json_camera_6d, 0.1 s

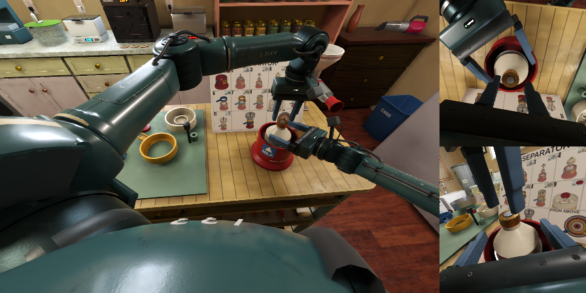R 217 -55 572, -64 -44 63, 76 -49 44, 99. L 207 -97 536, 0 67 74, -100 -4 4, 46. Base. Head 31 48. Camera 530, 0 -67 -74
{"right": {"position": [0.217, -0.055, 0.572], "rotation": [-0.113, -0.755, -0.646, 0.756, -0.486, 0.437], "gripper": 0.099}, "left": {"position": [0.207, -0.097, 0.536], "rotation": [-0.059, 0.740, -0.670, -0.998, -0.044, 0.039], "gripper": 0.046}, "base": [0.000, 0.000, 0.000], "head": [0.534, 0.839]}

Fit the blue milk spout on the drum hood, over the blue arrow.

{"right": {"position": [0.242, -0.046, 0.539], "rotation": [-0.113, -0.756, -0.645, 0.755, -0.487, 0.439], "gripper": 0.099}, "left": {"position": [0.172, -0.110, 0.517], "rotation": [0.010, 0.739, -0.674, -1.000, 0.007, -0.007], "gripper": 0.022}, "base": [0.000, 0.000, 0.000], "head": [0.533, 0.838]}
